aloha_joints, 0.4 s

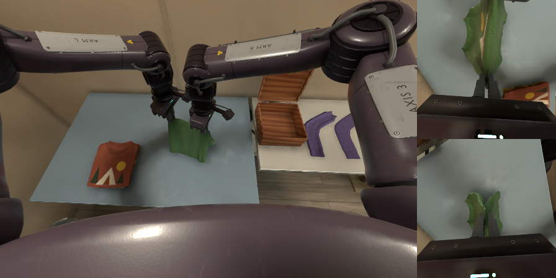R joints 100 9 -112 89 -70 10 105, 470 -2 990, -1 0 -100, -90 43 0, 7. L joints 104 23 -121 86 -65 15 37, 533 126 991, 0 0 -100, -90 44 0, 6. Torso joints 824. Base. Camera 125 -3 1518, 50 -2 -86, -5 -100 0
[1.819, 0.396, -2.111, 1.497, -1.142, 0.255, 0.642, 0.05, 1.746, 0.162, -1.958, 1.547, -1.219, 0.181, 1.832, 0.06, 0.824, 0.000, 0.000, 0.000]

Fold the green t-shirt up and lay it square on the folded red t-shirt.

[1.881, 0.412, -2.072, 1.507, -1.211, 0.303, 0.677, 0.04, 1.833, 0.168, -1.944, 1.547, -1.252, 0.266, 1.770, 0.04, 0.821, 0.000, 0.000, 0.000]
